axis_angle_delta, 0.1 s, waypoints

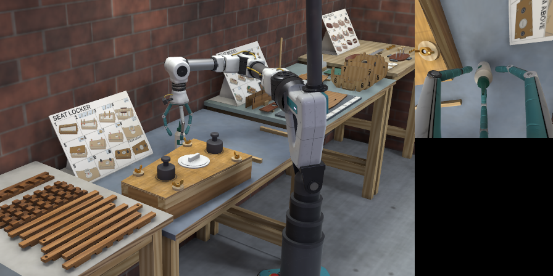R 437 -447 99, 0 0 -100, 12 -99 0, 65, tips 0 -39 200, 33 19 199, -34 20 199. Base. Camera 671 1744 971, -15 -92 -37, -99 16 1

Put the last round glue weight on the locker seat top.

position: -0.1 0.0 9.3; rotation: -0.40 0.91 -0.13 0.1; gripper: 6.5; thumb: 0.0 0.0 0.0; index: 0.0 0.0 0.0; middle: -0.1 0.0 0.0
base: 0.0 -0.1 0.0
